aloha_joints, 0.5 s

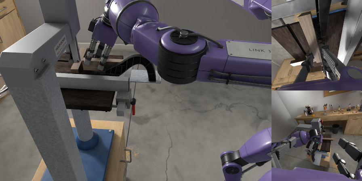R joints 66 82 29 133 -90 94 65, 466 -225 1394, 84 34 -42, 18 -91 -38, 128. L joints 113 25 -69 65 -114 84 -116, 734 -123 1049, 41 0 -91, 0 100 0, 21. Torso joints 452. Camera 515 573 1492, 7 -76 -64, -100 -9 -1
[1.973, 0.434, -1.206, 1.129, -1.995, 1.463, -2.024, 0.17, 1.160, 1.434, 0.499, 2.328, -1.574, 1.637, 1.138, 1.00, 0.452]

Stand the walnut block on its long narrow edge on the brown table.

[2.070, 0.474, -1.163, 1.147, -1.922, 1.560, -2.043, 0.00, 1.161, 1.436, 0.496, 2.328, -1.574, 1.635, 1.140, 1.00, 0.452]
